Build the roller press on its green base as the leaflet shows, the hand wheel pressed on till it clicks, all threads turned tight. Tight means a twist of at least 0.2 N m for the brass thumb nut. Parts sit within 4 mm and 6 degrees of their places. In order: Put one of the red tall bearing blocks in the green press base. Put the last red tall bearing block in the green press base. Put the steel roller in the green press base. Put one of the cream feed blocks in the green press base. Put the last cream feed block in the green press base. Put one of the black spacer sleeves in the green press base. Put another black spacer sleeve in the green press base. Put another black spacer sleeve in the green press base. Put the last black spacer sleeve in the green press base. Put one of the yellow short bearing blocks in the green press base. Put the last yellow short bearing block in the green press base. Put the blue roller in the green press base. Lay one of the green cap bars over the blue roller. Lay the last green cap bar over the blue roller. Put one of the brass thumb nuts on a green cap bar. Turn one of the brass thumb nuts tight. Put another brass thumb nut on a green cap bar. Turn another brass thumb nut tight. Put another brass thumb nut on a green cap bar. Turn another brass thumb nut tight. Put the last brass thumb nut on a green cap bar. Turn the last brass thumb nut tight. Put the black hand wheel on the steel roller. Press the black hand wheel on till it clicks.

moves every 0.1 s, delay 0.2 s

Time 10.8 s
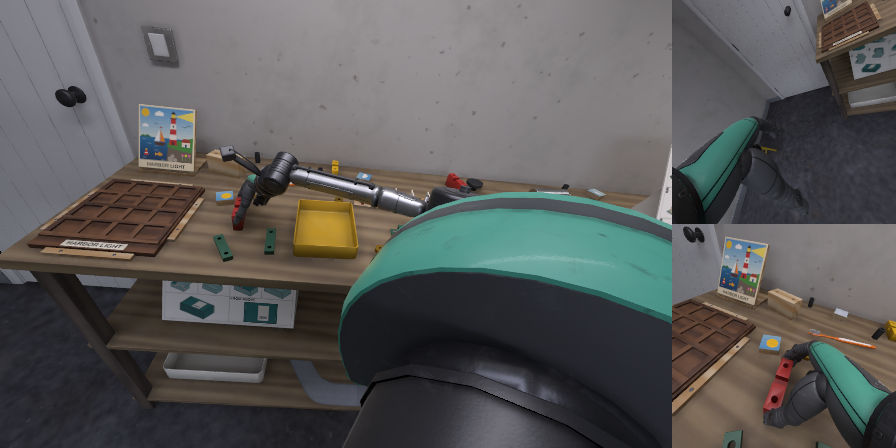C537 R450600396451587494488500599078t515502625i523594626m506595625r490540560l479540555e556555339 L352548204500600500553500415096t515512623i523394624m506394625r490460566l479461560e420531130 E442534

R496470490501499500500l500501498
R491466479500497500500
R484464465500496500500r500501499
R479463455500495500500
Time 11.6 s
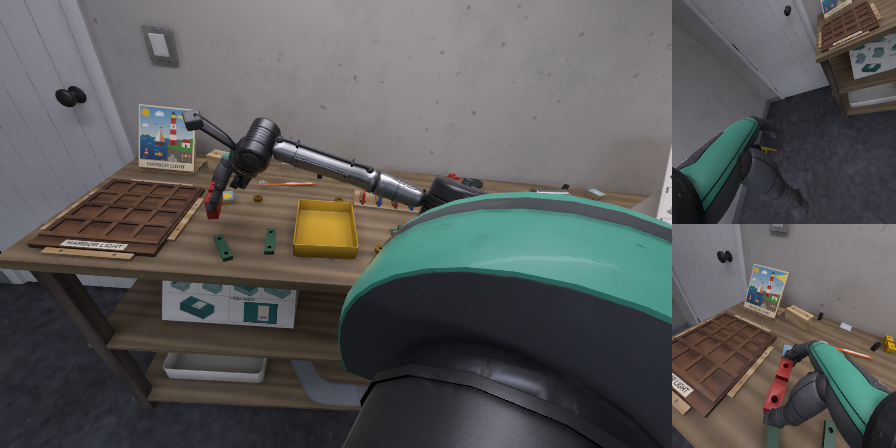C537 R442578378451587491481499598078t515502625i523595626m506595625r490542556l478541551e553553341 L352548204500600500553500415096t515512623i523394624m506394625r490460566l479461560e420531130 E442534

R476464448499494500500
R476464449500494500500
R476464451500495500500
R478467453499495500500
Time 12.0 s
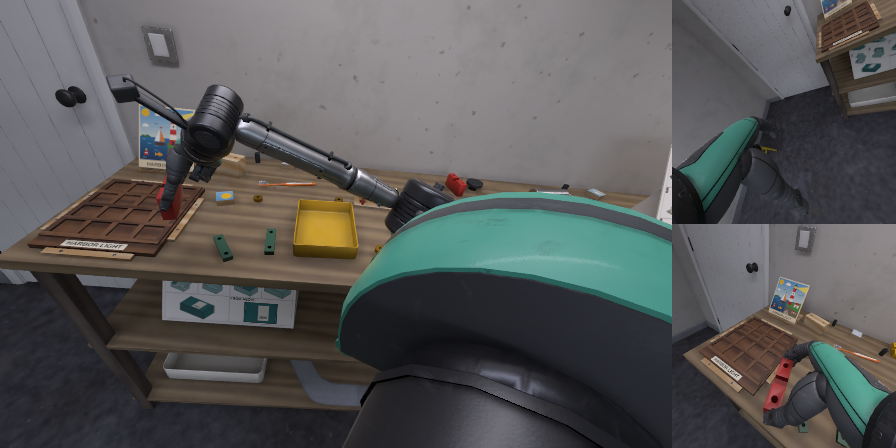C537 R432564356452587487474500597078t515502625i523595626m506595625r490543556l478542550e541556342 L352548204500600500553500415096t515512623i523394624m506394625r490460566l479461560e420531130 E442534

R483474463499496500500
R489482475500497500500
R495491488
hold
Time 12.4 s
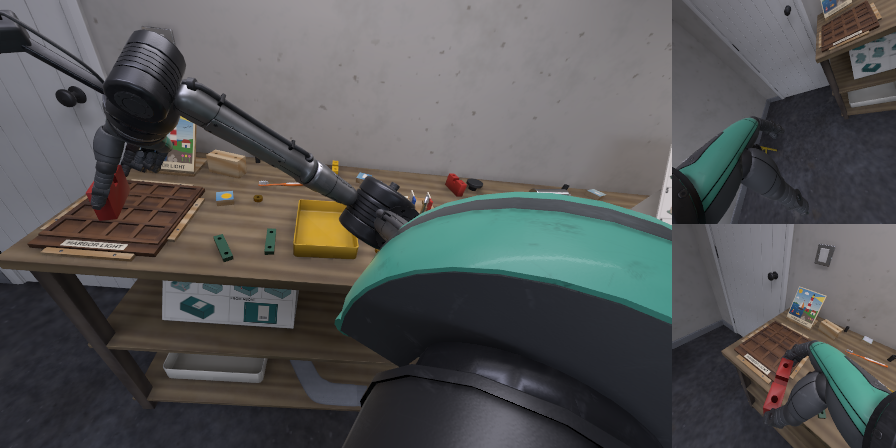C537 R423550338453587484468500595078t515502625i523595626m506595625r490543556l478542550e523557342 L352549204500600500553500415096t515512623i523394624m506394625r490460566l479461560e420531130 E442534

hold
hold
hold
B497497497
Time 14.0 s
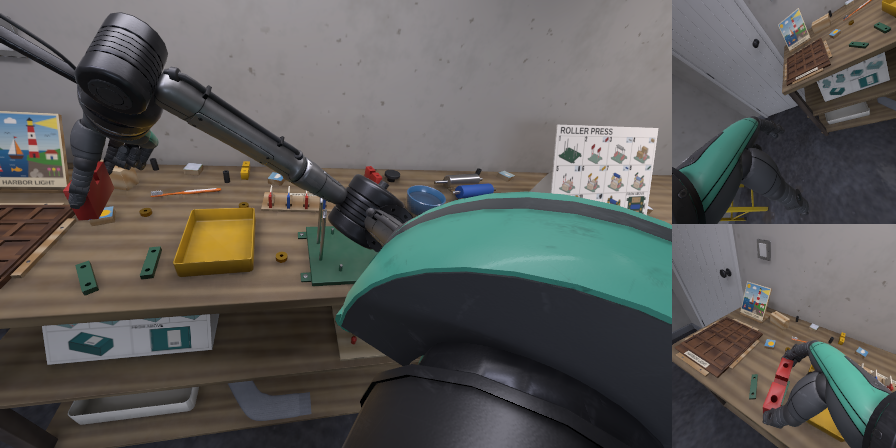C537 R422548335453587483466500594078t516502625i523595626m506595625r490543556l478542550e524556342 L352548204500600500553500415096t515512623i523394624m506394625r490460566l479461560e421531132 E442534

B472466472
B477472475
B482477480
B487484486
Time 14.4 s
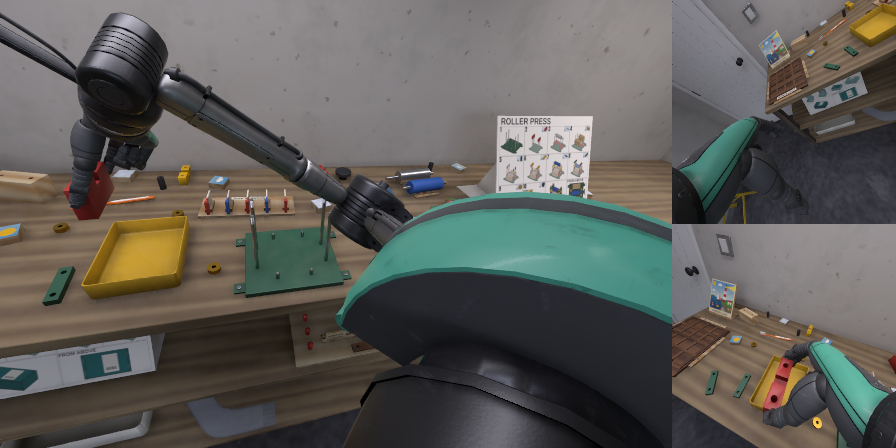C537 R422548335453586483466500594078t516502625i523595626m506595625r490543556l478542550e520556341 L352548204500600500553500415096t515512623i523394624m506394625r490460566l479461560e419531130 E442534

B493490493
B498495496
B500491495
B501481490
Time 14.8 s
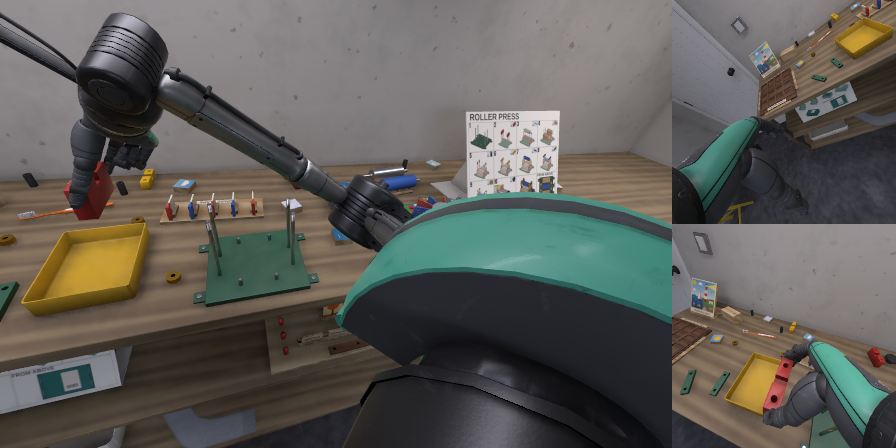C537 R422548335452586483466500594078t516502625i523595626m506595625r490543556l478542550e520556341 L352548204500600500553500415096t515512623i523394624m506394625r490460566l479461560e419531130 E442534

B501468484
Rt500530498 B501458477
B500449472
B500444469
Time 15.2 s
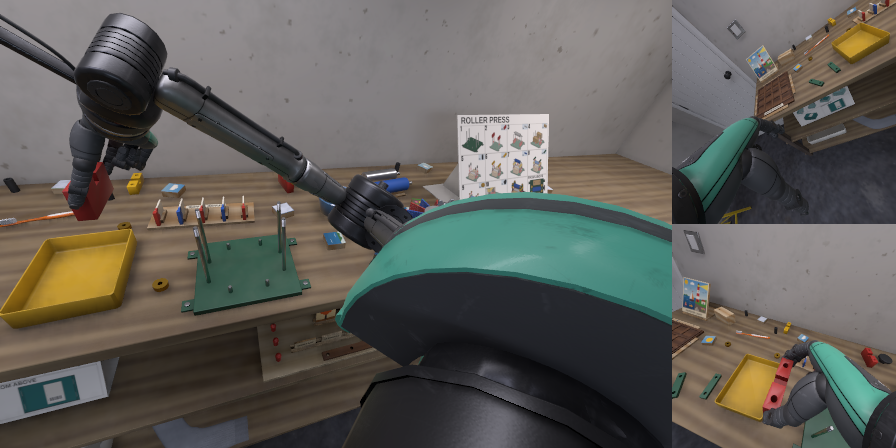C537 R422548335453587484466499594078t516502625i523595626m506595626r490543556l478542550e521556343 L352549204500600501553501415096t515512623i523394624m506394625r490460566l479461560e421531132 E442534

B500440468
B501438467
B501438467
B501441468
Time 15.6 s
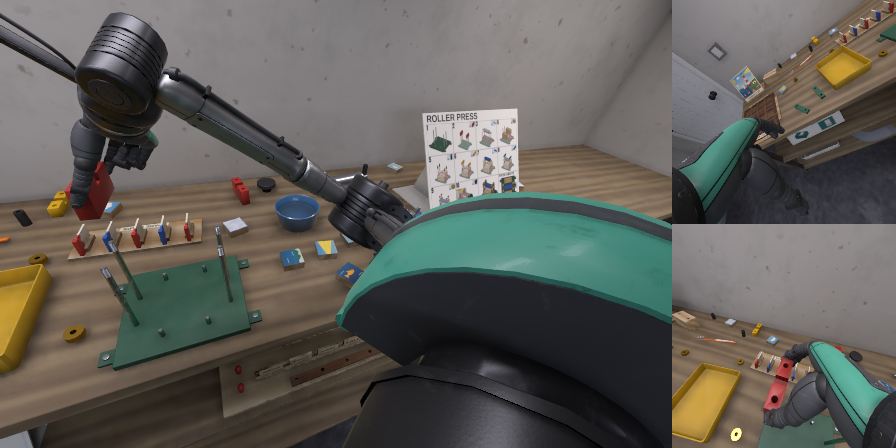C537 R422548335453587483467500594078t515502625i523595626m506595626r490543556l478542550e520556341 L352548204500600500553500415096t515512623i523394624m506394625r490460566l479461560e420531130 E442534

B500446470
B500453474
B501461479
Rt503530499 B501471484
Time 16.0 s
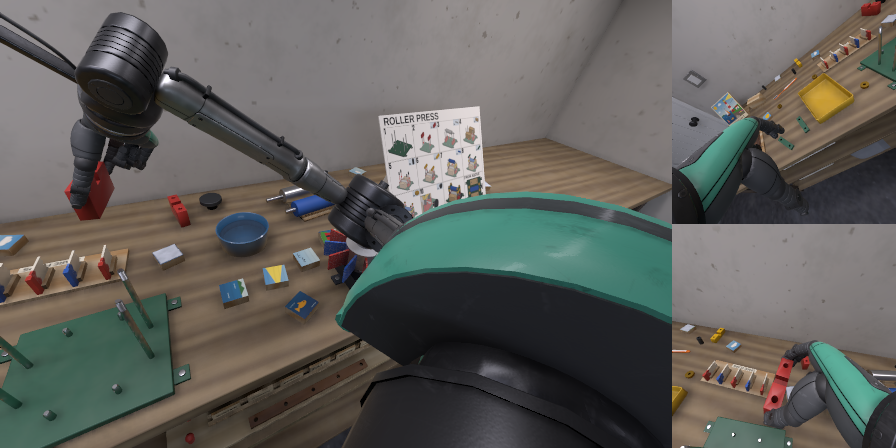C537 R422549335453586483467500594078t515502625i523595626m506595626r490543556l478542550e522556343 L352548204500600500553500415096t515512623i523394624m506394625r490460566l479461560e420531132 E442534

B501483490
hold
hold
hold
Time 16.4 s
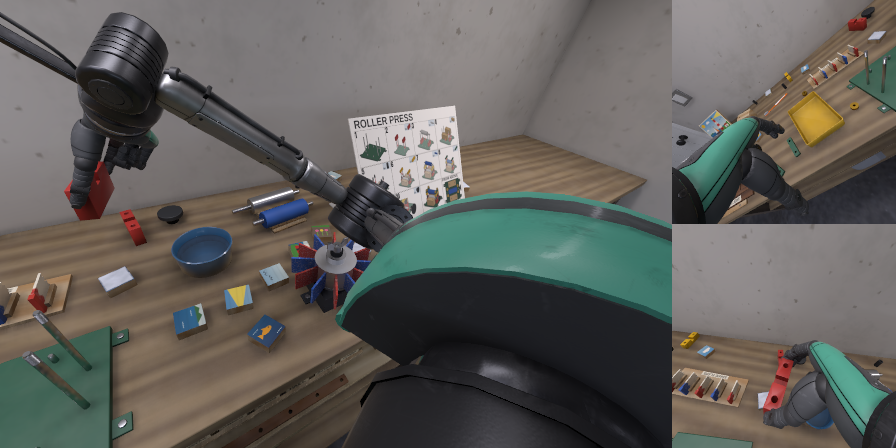C537 R422549335453586483466500594078t515501625i523594626m506595626r490543556l478542550e519556340 L352548204500600500553500415096t515512623i523394624m506394625r490460566l479461560e419531129 E442534

hold
hold
R498500493500499500500
R491500480500498500500
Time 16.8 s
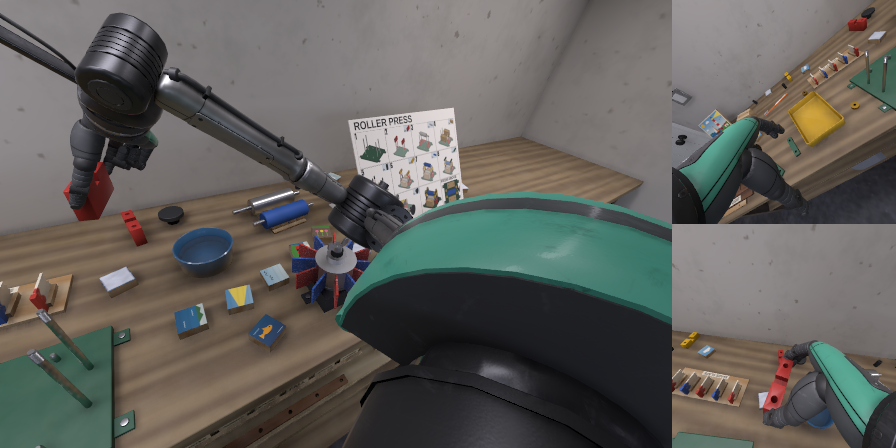C537 R422548335453587484466500594078t516501625i523594626m506595626r490543556l478542550e520556342 L352549204500600500553500415096t515512623i523394624m506394625r490460566l479461560e420531131 E442534

R483501463500496500500
R478502452500495500500
R475502445500495500500
R474502444500494500500e460500483
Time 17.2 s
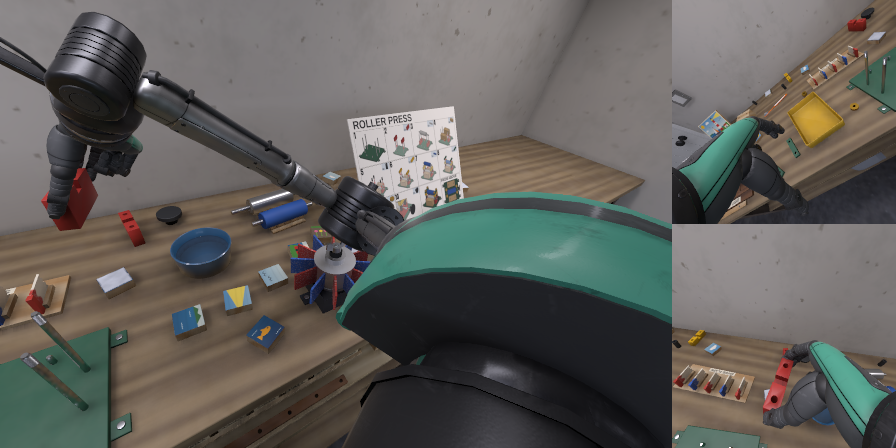C537 R419549329453587483465500594078t516501625i523594626m506595626r490543556l478542550e514557339 L352548204500600500553500415096t515512623i523394624m506394625r490460566l479461560e420531130 E442534

R474502443499494500500e461498481
R475503443499494500500e463498478
R475505443500494501500e464499475
R475508445500494501500e467500473
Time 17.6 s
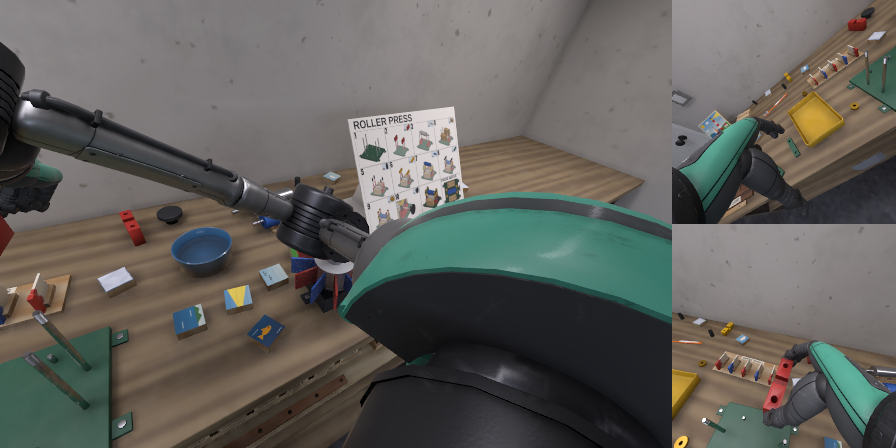C537 R408550304455587478457500590078t516501625i523594626m506595626r490543556l478542550e498557333 L352548204500600500553500415096t515512623i523394624m506394625r490460566l479461560e420531130 E442534

R477512449500495500500e472501474
R480513455499495500500
R488516472
R496517488
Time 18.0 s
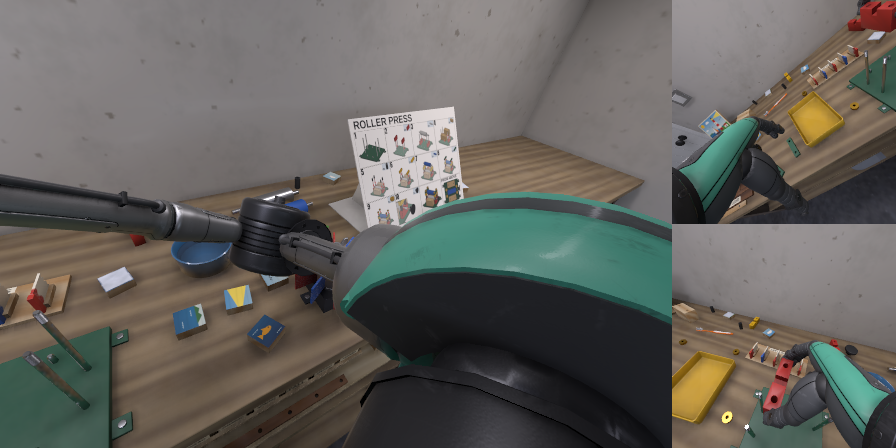C537 R399553284457587475450500587078t516501625i523594626m506595626r490543556l478542550e484557322 L352548204500600500553500415096t515512623i523394624m506394625r490460566l479461560e420531130 E442534

R500511498
hold
hold
hold
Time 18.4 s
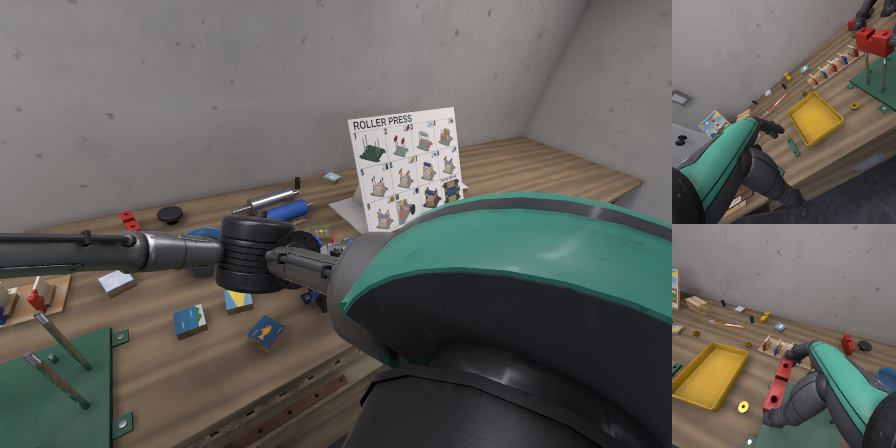C537 R394560274458586473447501585078t516501625i523594626m506595626r490543556l478542550e482560318 L352549204500600500553500415096t515512623i523394624m506394625r490460566l479461560e420531130 E442534

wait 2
Re501492506
Re502480513
Re502470518
R500498500e503466518
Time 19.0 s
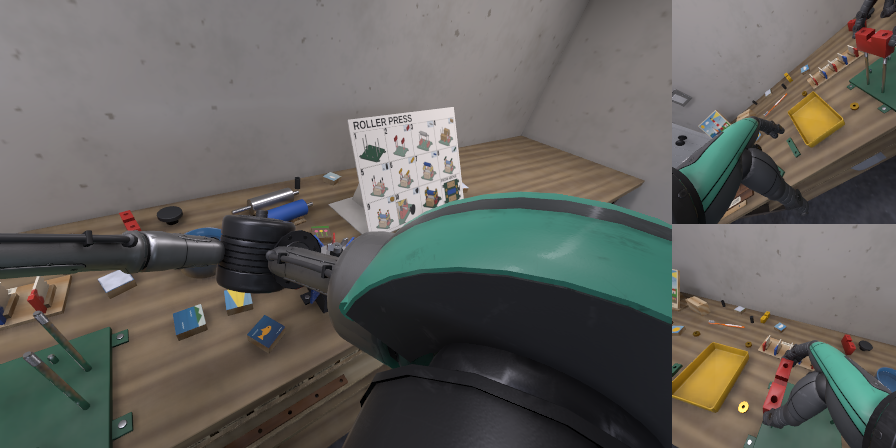C537 R394560274458586473447501585078t516501625i523594626m506594626r490543556l478542550e482559319 L352549204500600500553500415096t515512623i523394624m506394625r490460566l479461560e420531130 E442534

Re503465515
Re504464513
Rt501531498e503472509
R501498500
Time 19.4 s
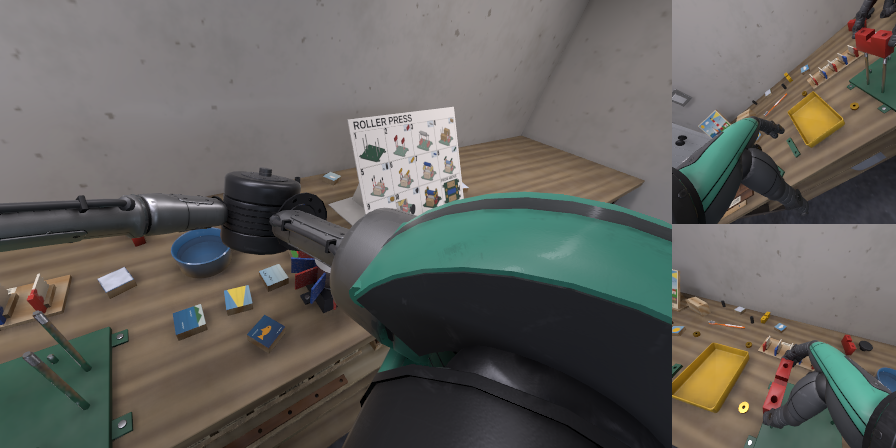C537 R394560274457586473447500585078t516501625i523594626m506595626r490543556l478542550e483546325 L352548204500600500553500415096t515512623i523394624m506394625r490460566l479461560e420531130 E442534

R501498500500499500500
hold
hold
hold
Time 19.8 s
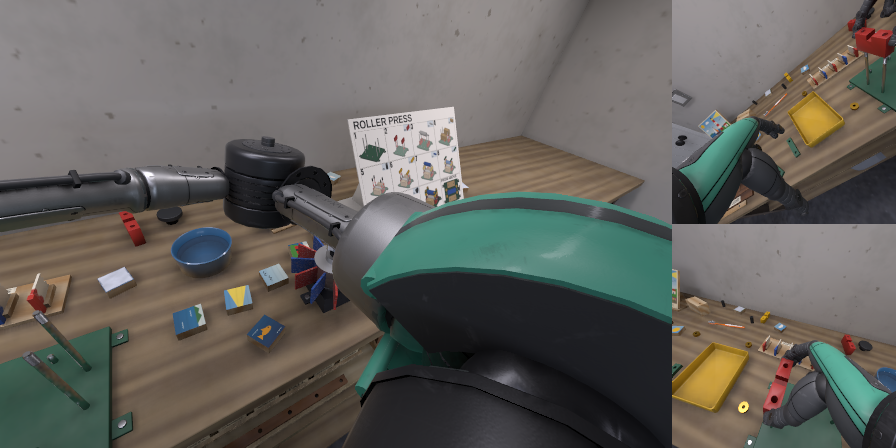C537 R394560274458587473447501585078t515501625i523594626m506595626r490543556l478542550e484539328 L352548204500600500553500415096t515512623i523394624m506394625r490460566l479461560e420531130 E442534

E509500
E533501
E567502
E602504
E626505
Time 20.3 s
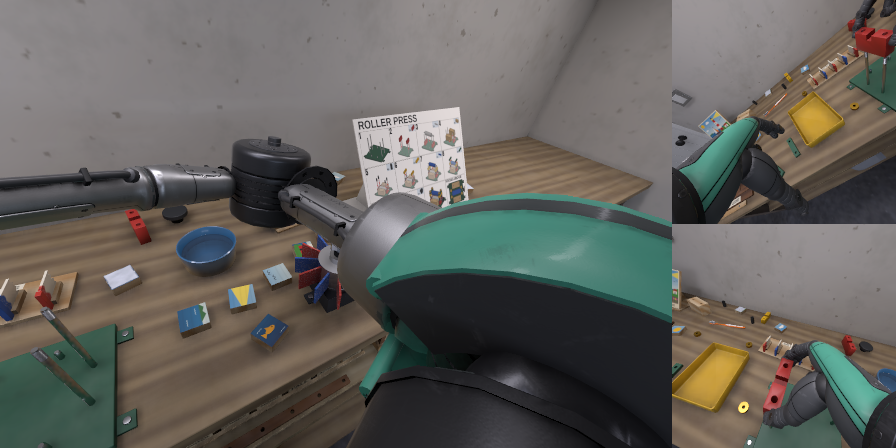C537 R396560278457587474450500586078t515501625i523594626m506595626r490543556l478542550e487539328 L351548209500600500550500413096t515512623i523394624m506394625r490460566l479461560e417531133 E444534

E636505
E630505
E608504
E572503
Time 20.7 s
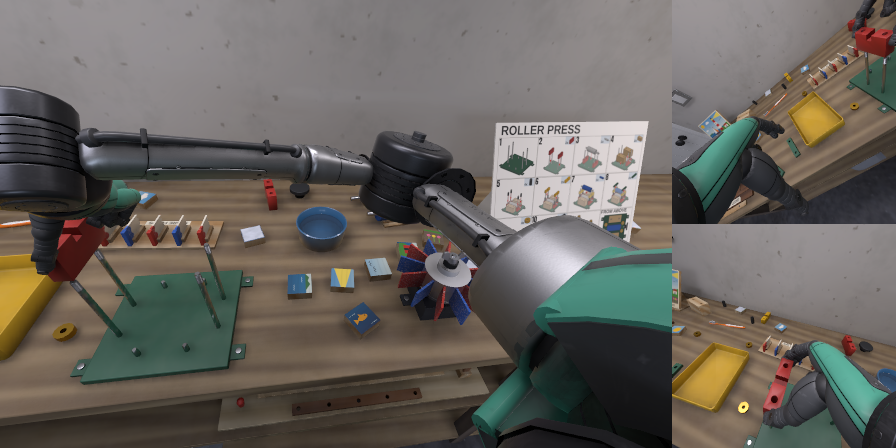C540 R422559314450587493486500599078t515501625i523594626m506595626r490543556l478542550e526538327 L355547267500600500514500401096t515512623i523394624m506394625r490460566l479461560e387530172 E466535

hold
hold
hold
hold
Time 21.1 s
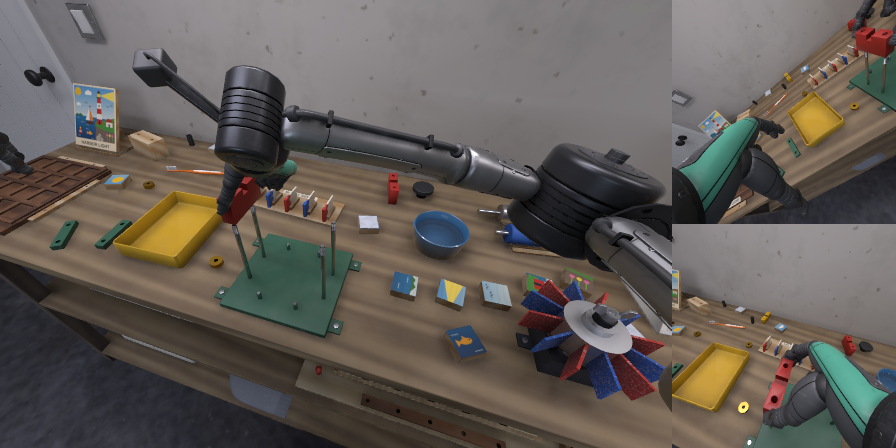C542 R467558340452587515530500595078t515501625i523594626m506595626r490543556l478542550e566537307 L386547327500600500470500405096t515512623i523394624m506394625r490460566l479461560e374529227 E492536

hold
hold
R499503497500501499500
R498507495
R498509495
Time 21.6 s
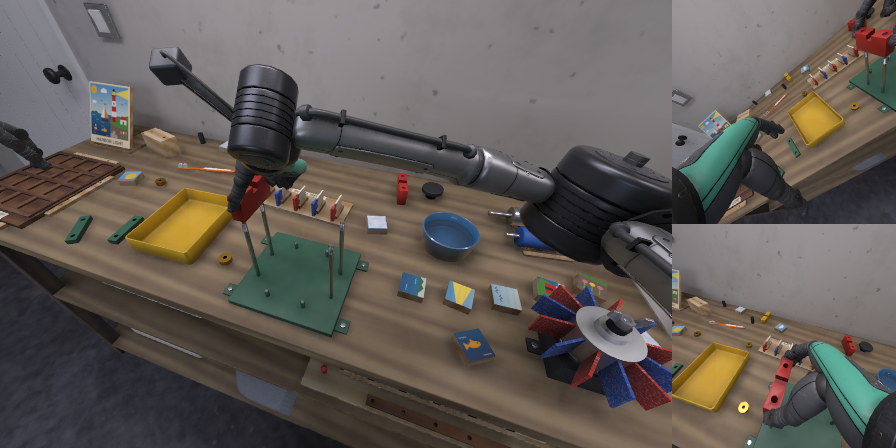C542 R469558341452587515532500595078t515501625i523594626m506595626r490543556l478542550e567537306 L388547329500600500468500405096t515512623i523394624m506394625r490460566l479461560e374529229 E493536

R499510497
R500510499
R500511500
R500509500e501500500
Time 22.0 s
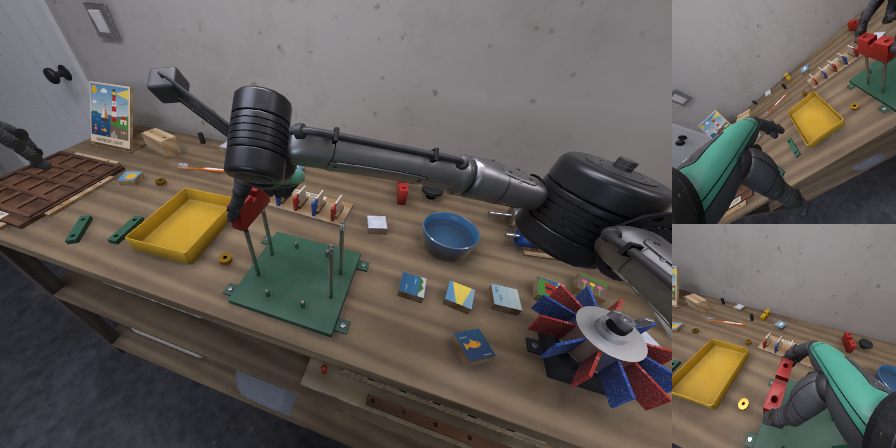C542 R468562339453587516532500595078t515502625i523595626m506595626r490543556l478542550e567539306 L388547329500600500468500405096t515512623i523394624m506394625r490460566l479461560e374529229 E493536

R500507500e501500500
R501504499
hold
R500504500
